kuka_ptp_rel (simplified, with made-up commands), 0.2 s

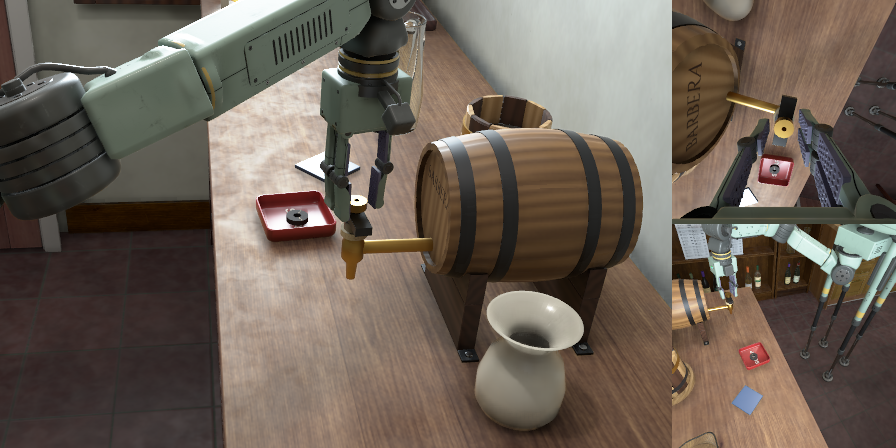R joints 54 114 -85 71 -68 102 111, 786 -149 174, 0 0 -100, -100 0 0, 37. Torso joints 581. Camera 387 -866 637, 39 76 -52, 90 -43 6

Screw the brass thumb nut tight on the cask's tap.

PTP_REL {A1 -0.12, A2 -1.39, A3 1.93, A4 0.06, A5 -1.88, A6 1.36, A7 -22.72}
